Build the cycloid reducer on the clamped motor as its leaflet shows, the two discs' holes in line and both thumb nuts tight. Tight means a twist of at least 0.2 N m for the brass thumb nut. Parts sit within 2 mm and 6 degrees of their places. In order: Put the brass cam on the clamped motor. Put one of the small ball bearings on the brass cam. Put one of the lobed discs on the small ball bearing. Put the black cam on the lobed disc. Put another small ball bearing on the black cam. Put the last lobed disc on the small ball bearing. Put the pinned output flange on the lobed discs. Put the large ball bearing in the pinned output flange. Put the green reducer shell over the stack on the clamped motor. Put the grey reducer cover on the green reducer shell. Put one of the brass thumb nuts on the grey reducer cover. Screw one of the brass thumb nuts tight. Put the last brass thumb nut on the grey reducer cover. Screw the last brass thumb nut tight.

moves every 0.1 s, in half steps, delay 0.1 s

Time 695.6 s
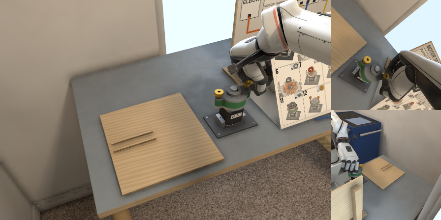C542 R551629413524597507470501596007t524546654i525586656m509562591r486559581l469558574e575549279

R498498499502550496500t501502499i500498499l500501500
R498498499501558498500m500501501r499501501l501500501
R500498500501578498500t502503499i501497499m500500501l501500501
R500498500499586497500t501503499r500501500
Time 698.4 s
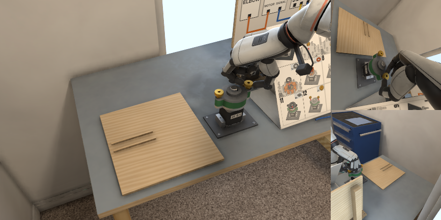C542 R550629414511597523409500542009t525544654i525588655m509562605r486557593l470556584e574549288

R499496497502552501500t503519491i503484492m500500495r500500496l501501496
R499496497502548501500t503519492i503484493m500500495r500500496l501501496
R499496497503546499500t503517493i503486494m500500496r500501496
R496494498503546499500t502515494i502487495m500500496r500501496l500501497
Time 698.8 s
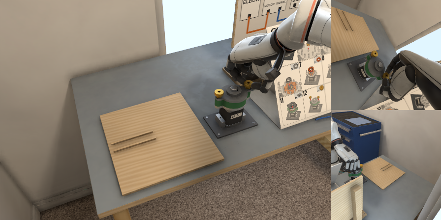C542 R551630414519597516434501576005t524547653i526586654m509561597r486557587l470557578e574549280

R496496498503544499500t502513495i501489496m500500496r500501496l500501497
R498496499503544499500t502510496i501492497m500500496r500501496l500501497
R498496499500546500500t502508497i501494498m500501496r500501496l500501497
R496498498500548500500t502505498i501496498r499501497
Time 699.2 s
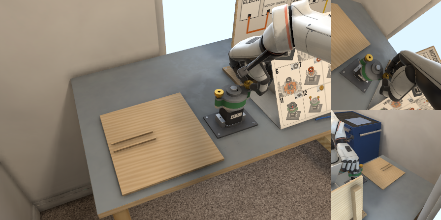C542 R551629413523597510459500591006t524547654i525586655m509561593r486558583l470558575e575549278

R498498499501550498500t501504499i500497499m500502498r499502498l500501498
R498498499501550498500t501503499i500499499l500501499
R498498499501554498500t501502499l500500501
R498498499499572497500m500500501r500501501
